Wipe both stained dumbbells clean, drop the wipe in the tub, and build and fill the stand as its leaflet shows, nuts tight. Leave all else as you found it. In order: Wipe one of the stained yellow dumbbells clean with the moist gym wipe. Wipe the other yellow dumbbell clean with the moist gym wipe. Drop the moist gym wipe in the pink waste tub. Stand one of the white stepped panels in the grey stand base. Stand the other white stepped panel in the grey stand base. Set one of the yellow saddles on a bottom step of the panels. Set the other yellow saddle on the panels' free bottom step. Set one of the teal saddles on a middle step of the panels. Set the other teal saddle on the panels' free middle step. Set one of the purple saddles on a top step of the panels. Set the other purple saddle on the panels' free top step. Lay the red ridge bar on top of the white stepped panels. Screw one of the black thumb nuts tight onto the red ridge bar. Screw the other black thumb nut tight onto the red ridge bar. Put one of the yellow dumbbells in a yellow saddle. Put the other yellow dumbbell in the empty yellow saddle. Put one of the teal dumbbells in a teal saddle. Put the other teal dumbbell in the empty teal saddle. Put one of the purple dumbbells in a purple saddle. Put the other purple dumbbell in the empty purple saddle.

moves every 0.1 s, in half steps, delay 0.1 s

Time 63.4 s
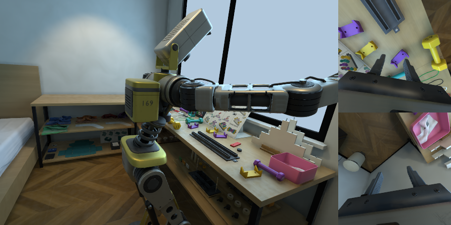C515 R670542390525597499502500600066e592511366 L559581572500600500407500538050e487528568

B500500568
R501500498 B500500564
B500500560
B500500556
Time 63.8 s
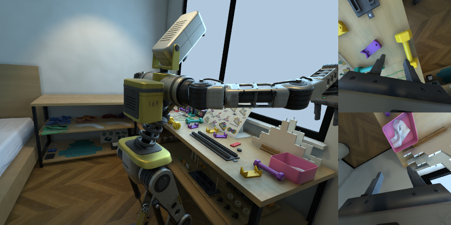C515 R676542430525597505480500598066e605511390 L529581584500600500402500517050e460528565

B500500551
B500500546
R500500497 B500500540
L503500500 B500500535
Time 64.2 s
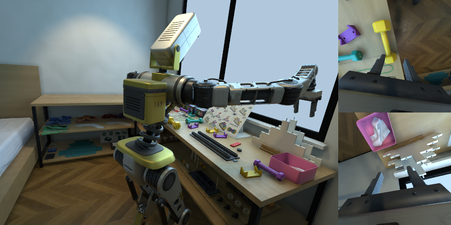C515 R675542461524597509465500594066e612511409 L505581589500600500400500501050e440528558

B500500529
B500500524
L500500500500502500500 B500500518
R500500497 L502500499 B500500511
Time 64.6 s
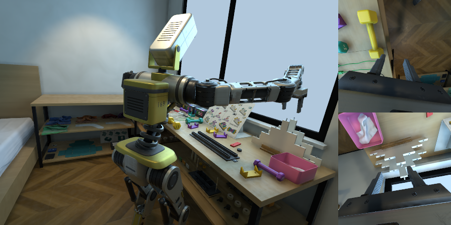C515 R673542478523597511456500590066e614511421 L491581590500600500400500492050e429528554

B500500505
hold
hold
R499510503
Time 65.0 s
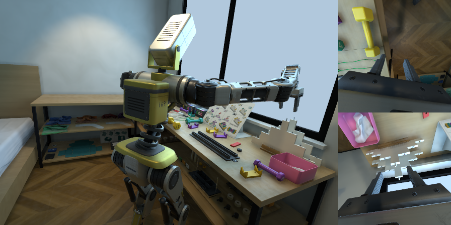C515 R672542482523597512454500589066e614511423 L488581590500600500400500490050e427528552

R499520503
R499524503
R499522503
hold
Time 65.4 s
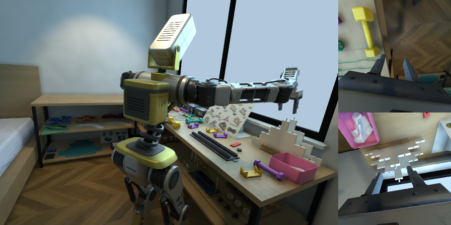C515 R672546482523597512454500589066e614513423 L488581590500600500400500491050e427528552

hold
R500500500
hold
R500504500
R504518502
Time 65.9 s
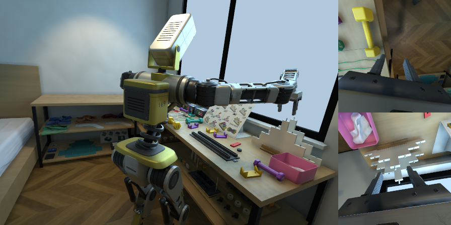C515 R672547482523597512454500589066e615513422 L488581590500600500400500491050e427528552

R508534504
R513552508500498500500
R516564509
R516568509
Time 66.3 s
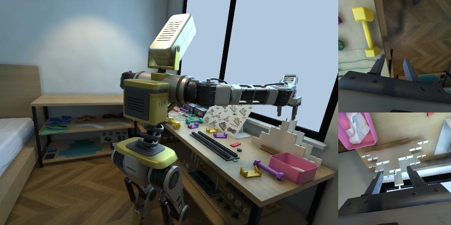C515 R674556484523597512454500589066e615516423 L488581590500600500400500491050e427528552

R514562507
R512548507
R509534503
R506520501
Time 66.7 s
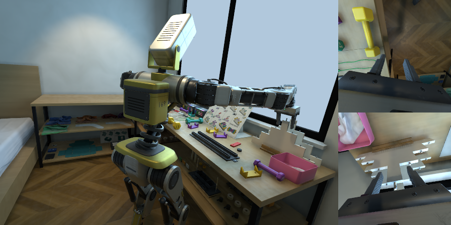C515 R677569485523597512453500589066e615521426 L488581590500600500400500490050e427528552

hold
hold
R500498500500500500460
R500498500500500500460
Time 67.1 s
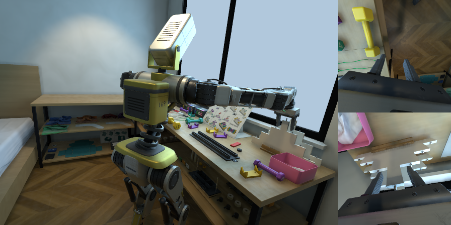C515 R677571485523597512454500589061e615522427 L488581590500600500400500490050e427528552

R500500500500500500460
R500500500500500500490
R500500500500500500490
R500500500500500500490
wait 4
R500482500
R500462500
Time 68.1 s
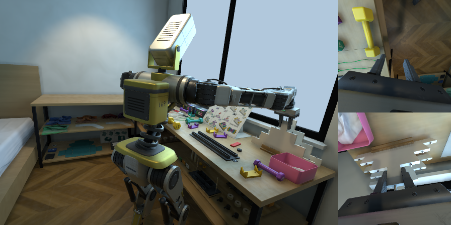C515 R677570485523597512453500589035e615522427 L488581590500600500400500490050e427528552

R498436501
R496422501
R486430504
R472448509
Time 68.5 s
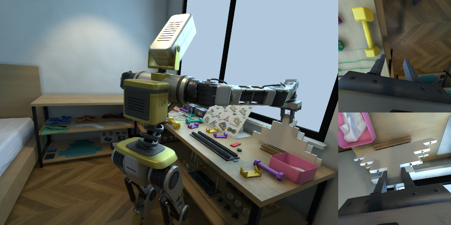C515 R677558485523597512454500589035e614517428 L488581590500600500400500490050e427528552

R448466513502502499500
R430476518
R415482521
R405482523501500502500
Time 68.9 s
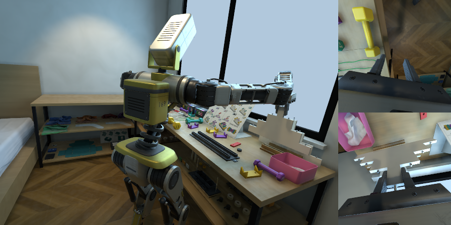C515 R666550488524596512454500589035e615515423 L488581590500600500400500490050e427528552

R400484526
R400484526501502502500
R400488526501502502500
R400494526
